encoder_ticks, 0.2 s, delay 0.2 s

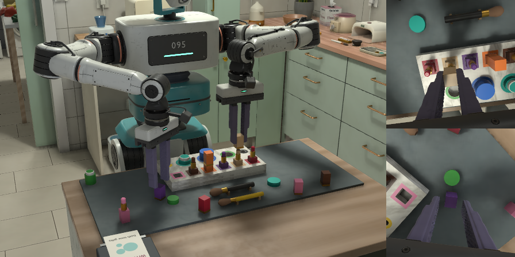R joints 101 38 -106 93 -82 80 -161, 496 -193 67, 0 -1 -100, 56 -83 0, 41. L joints 101 25 -95 98 100 -88 72, 444 72 121, 0 0 -100, -1 -100 0, 21. Torso joints 305. Base. Camera 1631 -549 698, -86 35 -38, 38 93 -1
3199,2479,838,3106,1117,2963,220,41,3198,2331,971,3163,3185,1041,2866,21,305,0,0,2048

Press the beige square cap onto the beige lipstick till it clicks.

3180,2476,831,3102,1103,2945,231,41,3183,2331,943,3171,3166,1075,2870,9,305,0,0,2048
